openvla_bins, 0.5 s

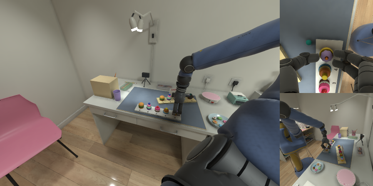R 269 137 704, 0 86 52, -31 49 -81, 34, tips 0 -29 159, 15 27 160, -15 27 160. Base. Head -37 31. Camera 533, 0 -86 -52

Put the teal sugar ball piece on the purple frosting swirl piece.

130 112 121 128 163 149 57 128 128 128 128 128 128 128 128 128 128 128 128 128 128
